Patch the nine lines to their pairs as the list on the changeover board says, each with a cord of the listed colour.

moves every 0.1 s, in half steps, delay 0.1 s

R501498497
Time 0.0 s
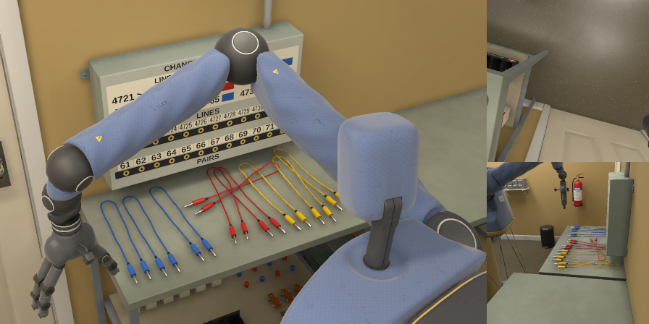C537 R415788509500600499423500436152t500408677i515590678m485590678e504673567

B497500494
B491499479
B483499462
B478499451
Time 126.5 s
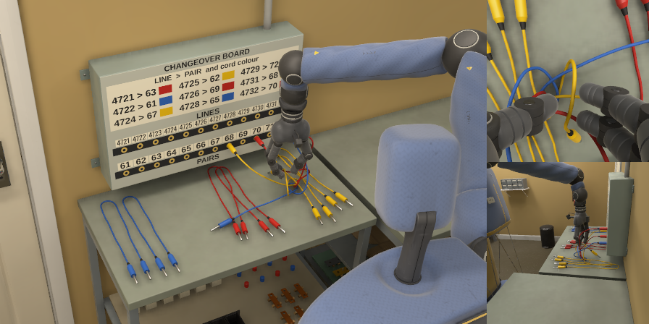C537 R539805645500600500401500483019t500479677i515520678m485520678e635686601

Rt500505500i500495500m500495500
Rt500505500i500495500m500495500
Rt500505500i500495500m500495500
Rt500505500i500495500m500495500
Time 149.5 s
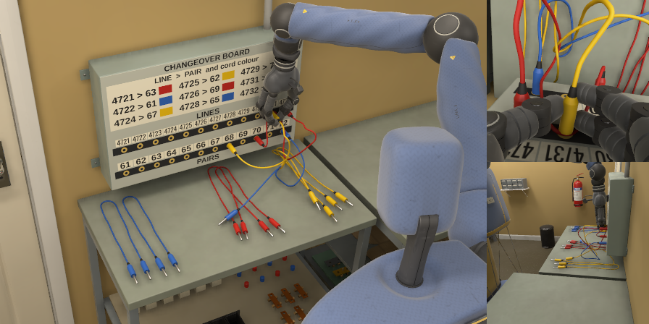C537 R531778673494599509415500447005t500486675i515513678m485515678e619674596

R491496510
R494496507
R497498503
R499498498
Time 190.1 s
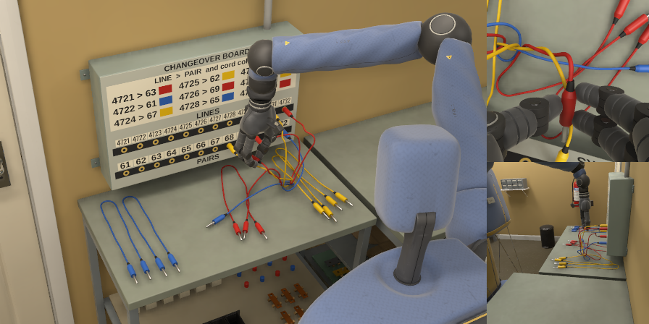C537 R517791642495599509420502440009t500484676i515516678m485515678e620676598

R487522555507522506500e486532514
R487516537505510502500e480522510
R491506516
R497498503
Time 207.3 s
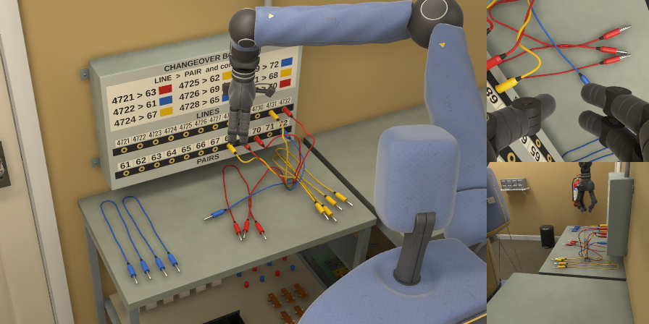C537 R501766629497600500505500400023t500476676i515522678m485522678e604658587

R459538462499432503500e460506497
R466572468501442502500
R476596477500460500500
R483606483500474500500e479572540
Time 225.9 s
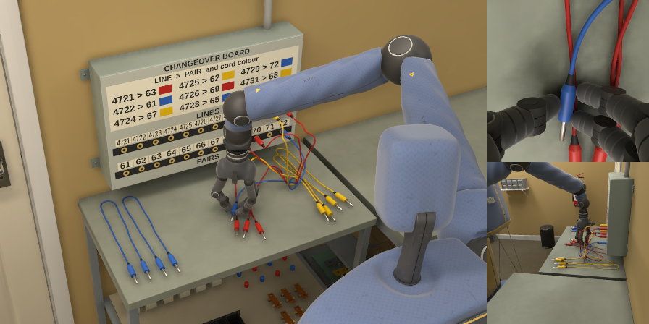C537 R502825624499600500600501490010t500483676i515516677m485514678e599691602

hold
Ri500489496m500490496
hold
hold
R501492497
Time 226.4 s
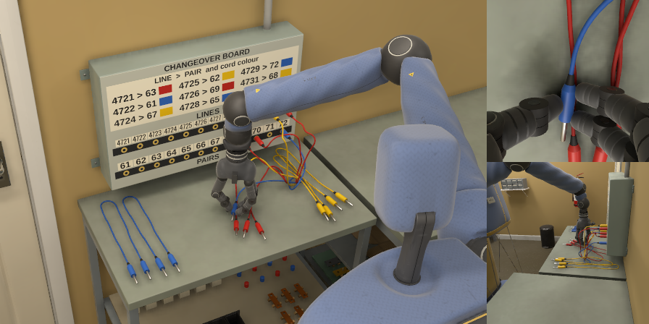C537 R501825624499600500600501490008t500484676i515516677m485514677e599691602

R500484496
R501472491500494500500
R502468484498486501500
R504474477496478500500
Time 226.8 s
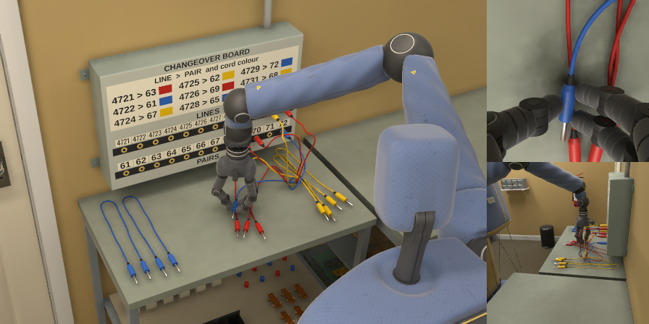C537 R502820623499600499600501496008t500484676i515516677m485514677e601688601

R505486474495474498500
R503496481497482497500
hold
hold
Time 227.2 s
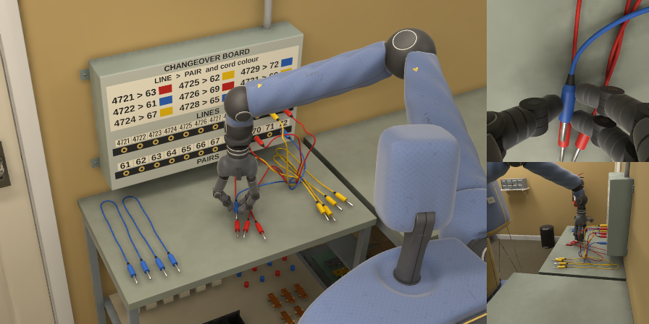C537 R503819619500600497600500508008t500484676i515516677m485514677e600686600

hold
R500496485t500516493i500487495m500488495
R501498470500498500500t500520491i500484494m500485494
R503500454i500484493m500484493
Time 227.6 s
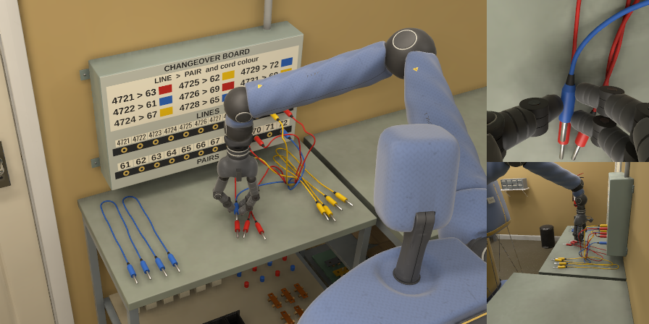C537 R503819617500600497600500509008t500484675i515516677m485514677e601686600

R505500447498498501500t500520490i500483493e502500499
R502502456
R500506472t500515493i500487495m500488495
R500506485t500505498i500496498m500496498
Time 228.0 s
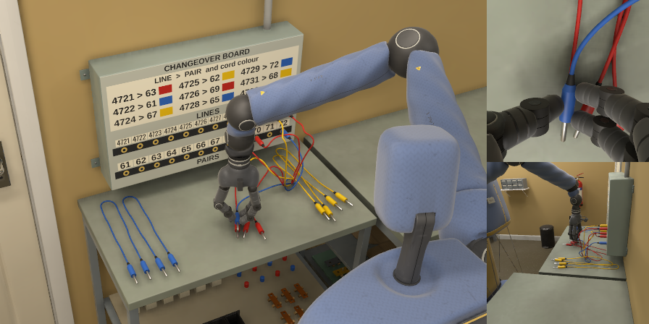C537 R504821608500600496600500510008t500485675i515516677m485514677e602685600

R500500494t500499500i500501500m500501500
Rt500498500i500502500m500502500
Rt500498500i500502500m500502500
hold
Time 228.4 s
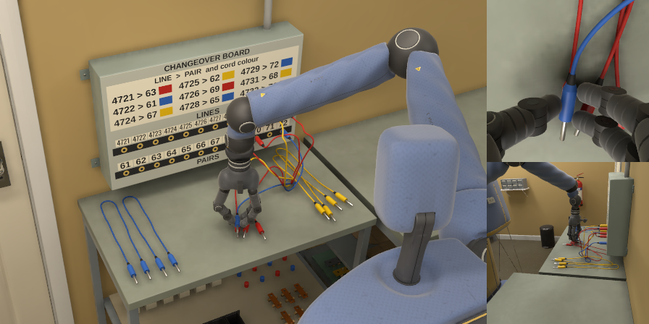C537 R504821607500600496600500510013t500482676i515519678m485516677e602685600

R499498498497500499500
R498504505493498499500
R496508512488496498500
R497504510491498499500
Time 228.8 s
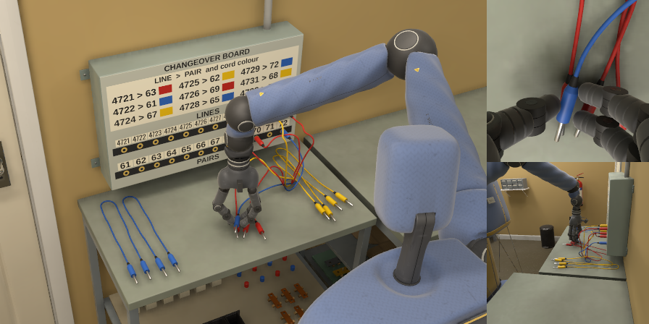C537 R503822609501600491599500511014t500481676i515519678m485516678e601687601

R499500503
R499496498500500500500
R499496496t500502501i500496500m500497500
Rt500503501m500496500
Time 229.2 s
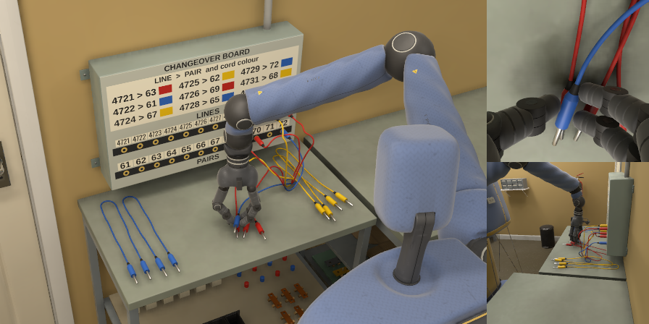C537 R503822609501599489599500511014t500481676i515519678m485516678e601688601

Ri500499500
Rt500498500i500501500m500500501
R501498497t500508496i500493497m500495498
Rt500517492i500486495m500489495
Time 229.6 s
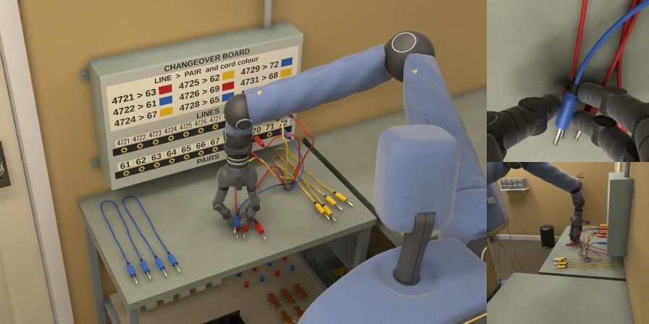C537 R503822609501599489599500511012t500482676i515518678m485514678e601688601

Rt500523489i500481493m500483492
Ri500483493
hold
hold
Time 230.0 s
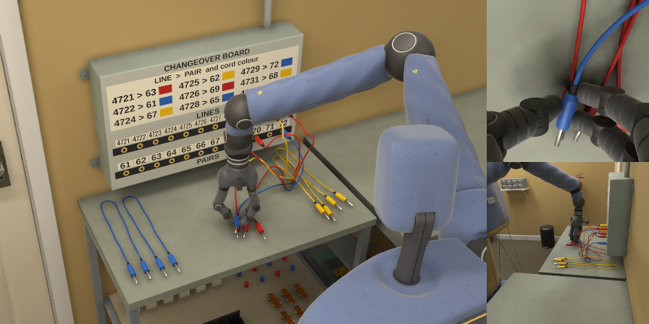C537 R503822609501599489599500511008t500484675i515516677m485513677e601688601

hold
R499482498500502500500
R499462498500506500500
R501434502500520500500
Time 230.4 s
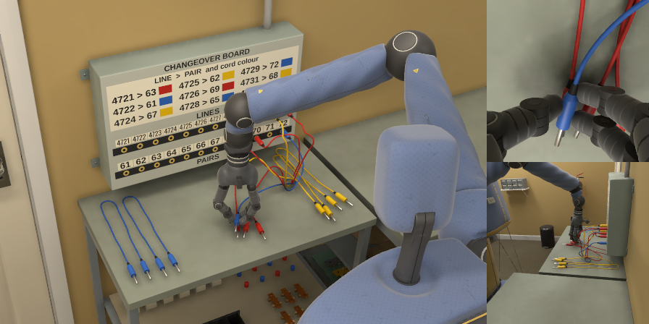C537 R503819609501599489600500509008t500484675i515516677m485513677e602686601

R505416507500534500500
R510412513500550500500
R513418521499562498500e539480495
R512426525499566498500
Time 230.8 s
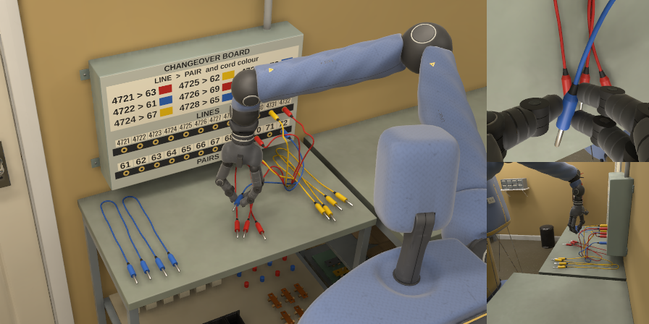C537 R505800613497599489596500473008t500484675i515516677m485513677e611680599

R510434526500566500500
R510440526500568500500
R515442526500568500500
R515448526500568500500e528496500
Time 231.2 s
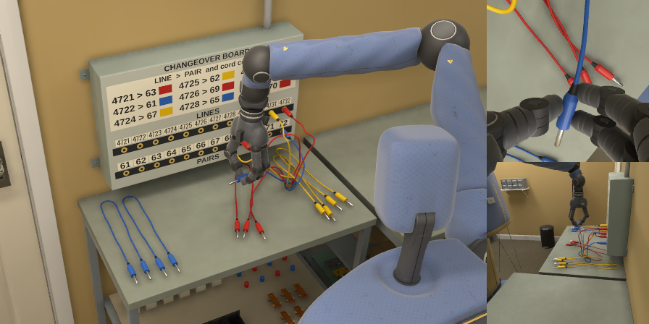C537 R508787619491599492570500428008t500484675i515516677m485513677e620679599

R515456526500568500500
R516466528501566497500e517488493
R516474530501566497500e513478489
R516474530500568500500e515488494
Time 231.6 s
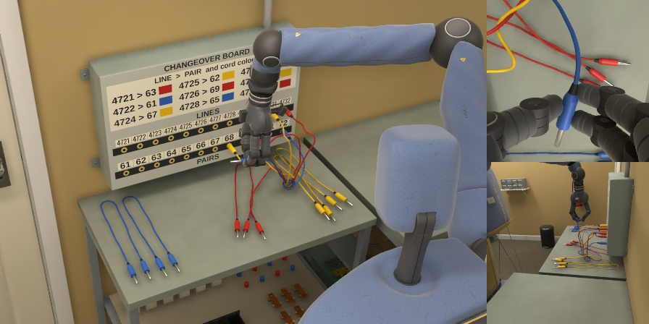C537 R512780627489599497525500403008t500484675i515516677m485513677e625675597

R518474529500568500500
R519476531502566499500e511492496
R515478533502566499500e502478488
R512478536502568499500e496488495
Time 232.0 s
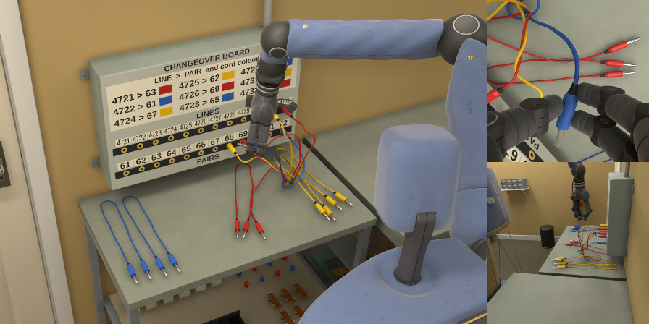C537 R516775635489599503473500404008t500484675i515516677m485513677e628672596

R507484540502568499500e489506504
R496498555500566500500e471512507
R487508565500560500500e449500501
R484512556501546497500e446500500
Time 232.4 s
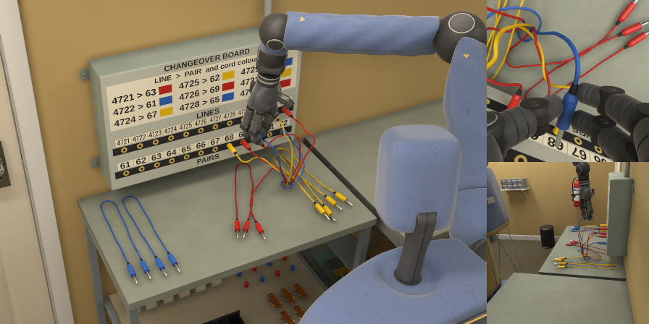C537 R516775647492599507430499429008t500484675i515516677m485513677e622672596

R485508538502530499500t500520491i500484494m500483492e458508504
R492504518
R497498503
R499496498502500499500
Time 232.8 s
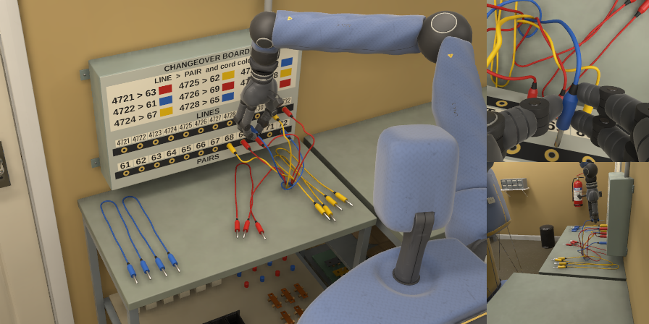C537 R514776653493599508421500439008t500484676i515516678m485513677e617673596

hold
hold
R497498503
R494500511501502502500
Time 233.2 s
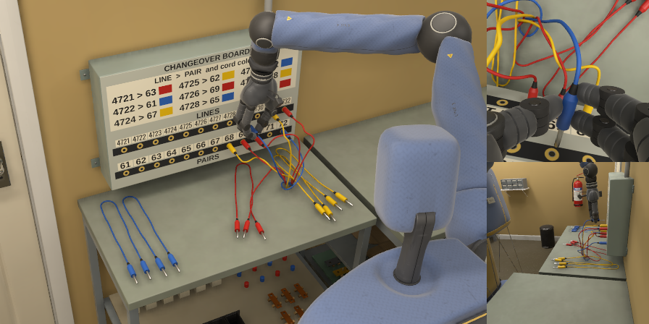C537 R514776654494599509421500439008t500484676i515516678m485513677e616673596

R493500514
R493500514
R491498514
R488496513
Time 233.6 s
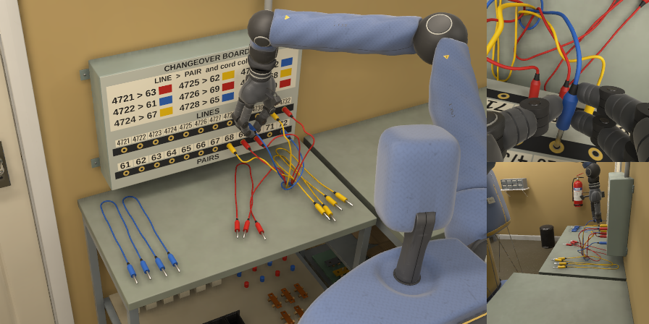C537 R512777657493599509420500440008t500484676i515516678m485513677e614674597

R491496514
R492496512
R495496509
hold
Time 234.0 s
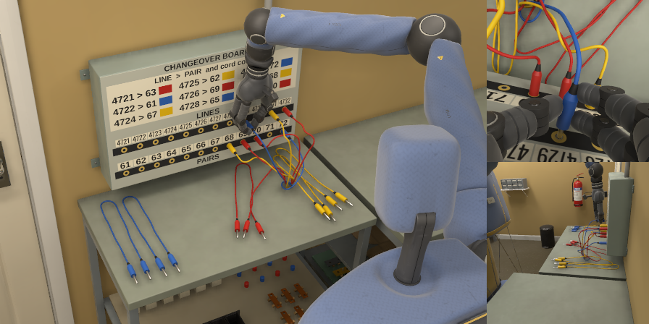C537 R511777660493599509420500440008t500484676i515516678m485513677e611675597

hold
hold
R499498496502504499500t500510496i500492497m500491496
R500498494503510501500t500501500i500499500m500499500
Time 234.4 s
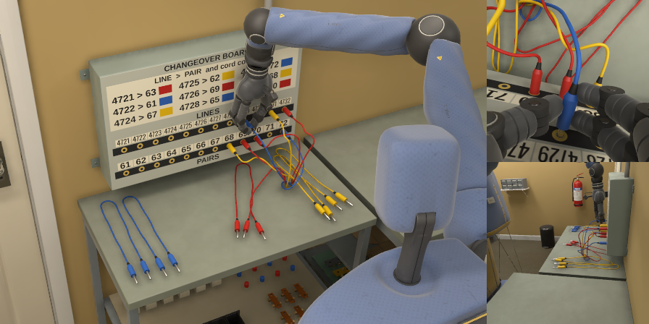C537 R511777660493599509420500440008t500484676i515516678m485513677e611675597

R501500491503512501500t500499500i500502500m500501500
R503500492501510502500t500498500i500503500m500502500
hold
Ri500501500
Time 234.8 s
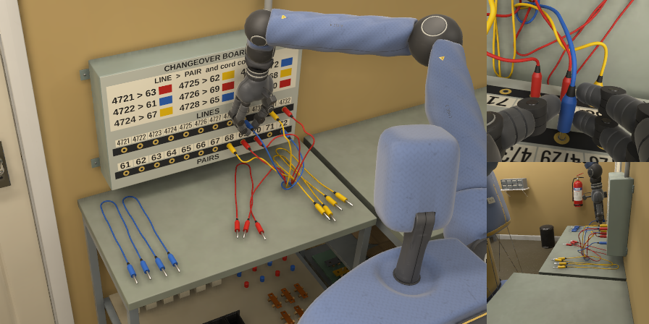C537 R511777660493599511416500446014t500481676i515518678m485516678e613676597

R498498494t500500499
Rt500504500i500496500m500501500
R499496496t500499500
Rt500498501i500496501
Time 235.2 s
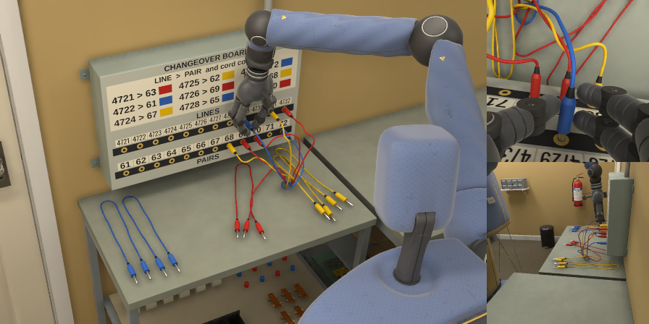C537 R511777660493599511416500446012t500482676i515516678m485517678e613676597

Ri500496500
Ri500495500
Ri500494500
Rt500501499i500499499
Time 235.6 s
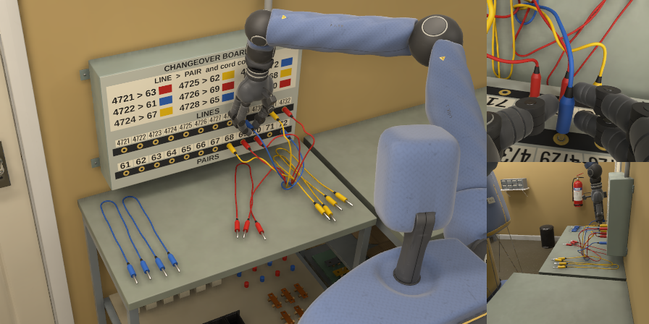C537 R511777659493599511416500446013t500479677i515512679m485517678e613676597

Rt500513495i500492496m500492497
Rt500520492i500487494m500486495
Ri500487494
Rt500520491i500483492m500487495
